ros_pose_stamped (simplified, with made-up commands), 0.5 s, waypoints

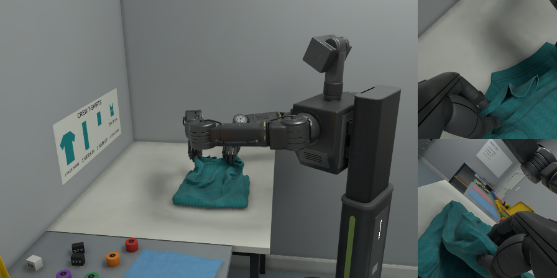R 450 73 85, -18 38 -91, -39 82 42, 1, tips 14 37 102, 19 51 105, 4 50 106, -11 47 103, -24 47 92. L 576 156 84, -27 28 -92, -63 68 39, 0, tips 15 -34 104, 19 -46 107, 2 -40 105, -11 -39 102, -23 -40 91. Base. Camera -593 1302 775, 65 -68 -34, -73 -69 -3
right_pose: {position: {x: 0.4501, y: 0.0731, z: 0.0845}, orientation: {x: 0.215, y: -0.953, z: -0.209, w: 0.047}}
right_gripper: {position: 0.0009}
right_thumb: {thumb_x: 0.0144, thumb_y: 0.0370, thumb_z: 0.1022}
right_index: {index_x: 0.0193, index_y: 0.0512, index_z: 0.1050}
right_middle: {middle_x: 0.0043, middle_y: 0.0498, middle_z: 0.1058}
right_ring: {ring_x: -0.0111, ring_y: 0.0466, ring_z: 0.1030}
right_little: {little_x: -0.0236, little_y: 0.0468, little_z: 0.0915}
left_pose: {position: {x: 0.5761, y: 0.1562, z: 0.0843}, orientation: {x: 0.358, y: -0.913, z: -0.182, w: 0.074}}
left_gripper: {position: 0.0000}
left_thumb: {thumb_x: 0.0151, thumb_y: -0.0339, thumb_z: 0.1039}
left_index: {index_x: 0.0187, index_y: -0.0460, index_z: 0.1066}
left_middle: {middle_x: 0.0019, middle_y: -0.0396, middle_z: 0.1048}
left_ring: {ring_x: -0.0107, ring_y: -0.0386, ring_z: 0.1022}
left_little: {little_x: -0.0227, little_y: -0.0402, little_z: 0.0912}
base: {forward: 0.0000, left: 0.0000, turn_left: 0.000}

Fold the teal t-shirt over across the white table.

right_pose: {position: {x: 0.4631, y: 0.0531, z: 0.0520}, orientation: {x: 0.214, y: -0.947, z: -0.232, w: 0.053}}
right_gripper: {position: 0.0000}
right_thumb: {thumb_x: 0.0165, thumb_y: 0.0622, thumb_z: 0.0873}
right_index: {index_x: 0.0172, index_y: 0.0352, index_z: 0.0982}
right_middle: {middle_x: 0.0043, middle_y: 0.0385, middle_z: 0.1004}
right_ring: {ring_x: -0.0107, ring_y: 0.0453, ring_z: 0.1021}
right_little: {little_x: -0.0232, little_y: 0.0470, little_z: 0.0914}
left_pose: {position: {x: 0.5891, y: 0.1357, z: 0.0525}, orientation: {x: 0.350, y: -0.910, z: -0.207, w: 0.080}}
left_gripper: {position: 0.0003}
left_thumb: {thumb_x: 0.0177, thumb_y: -0.0646, thumb_z: 0.0866}
left_index: {index_x: 0.0160, index_y: -0.0227, index_z: 0.0953}
left_middle: {middle_x: 0.0045, middle_y: -0.0317, middle_z: 0.1000}
left_ring: {ring_x: -0.0107, ring_y: -0.0388, ring_z: 0.1022}
left_little: {little_x: -0.0227, little_y: -0.0403, little_z: 0.0912}
base: {forward: 0.0000, left: 0.0000, turn_left: -0.001}
